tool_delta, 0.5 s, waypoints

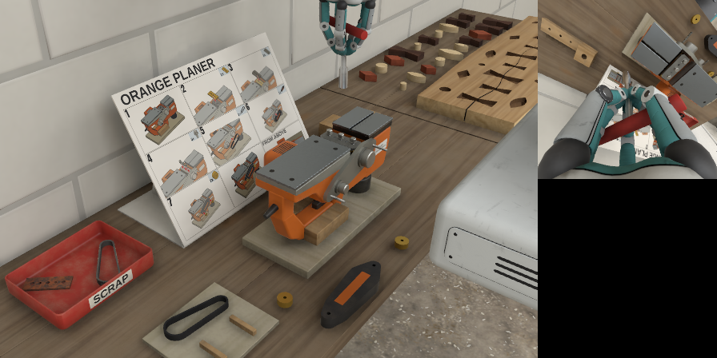R 144 404 1094, -4 100 -2, -85 -4 -52, 4, tips 0 -9 146, 10 -3 147, 6 9 146, -5 8 147, -9 -3 147. Base. Camera 698, 0 54 84, 100 0 0

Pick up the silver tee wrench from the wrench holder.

R592570503494509390514t500520486i471508478m483477478r518474476l530510475 B500500500
